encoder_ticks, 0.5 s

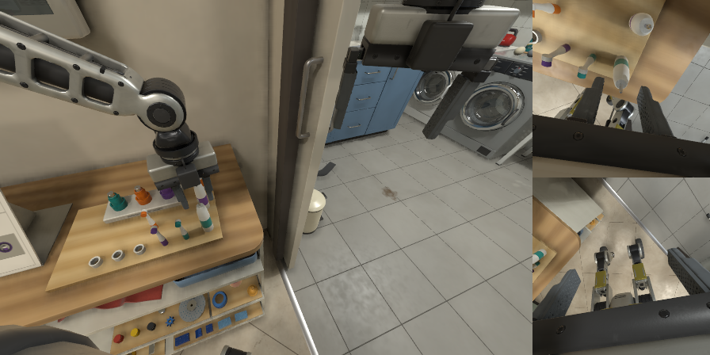R joints 129 28 -102 97 -55 93 -114, 393 -88 1169, 0 0 -100, 0 -100 0, 110. L joints -43 135 33 125 108 -58 98, 355 223 971, -1 0 -100, 63 -77 -1, 43. Torso joints 426. Base. Camera 120 17 1303, 70 15 -70, 21 -98 0
3518,2367,888,3152,1419,3111,756,110,1558,3588,2426,3469,3278,1388,3161,43,426,0,0,2048

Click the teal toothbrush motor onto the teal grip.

3517,2367,887,3153,1419,3110,757,110,1437,3624,2392,3452,3157,1492,3231,43,427,0,0,2048
